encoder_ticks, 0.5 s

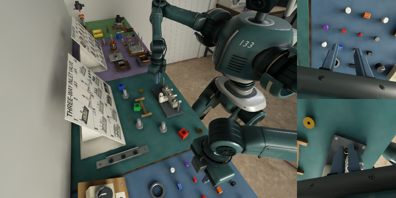R joints 109 50 -118 124 -87 72 -53, 370 -194 68, 0 0 -100, -84 -55 0, 8. L joints 122 63 -124 104 -78 82 35, 441 340 132, 0 0 -100, 1 100 0, 34. Torso joints 395. Base. Camera 636 442 617, -22 -67 -71, -94 34 -3
3286,2618,704,3455,1056,2872,1445,8,3434,2767,634,3230,1164,2978,2449,34,395,0,0,2048

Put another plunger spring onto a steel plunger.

3309,2525,766,3513,1104,2888,1532,7,3434,2766,634,3230,1164,2978,2448,34,395,0,0,2048
